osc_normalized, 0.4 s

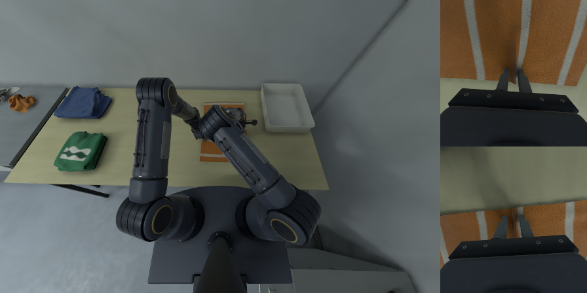R 528 -147 18, -1 -31 -95, -100 2 0, 26. L 523 97 17, 0 -21 -98, -100 2 0, 19. Base. Head 0 62. Camera 38 1 813, 47 0 -88, 0 -100 0

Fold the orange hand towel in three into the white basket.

[0.007, 0.003, 0.001, 0.000, 0.000, 0.000, 0.68, 0.002, 0.000, -0.002, 0.000, 0.000, 0.000, 0.71, 0.000, 0.000, 0.000, 0.000, 0.000]
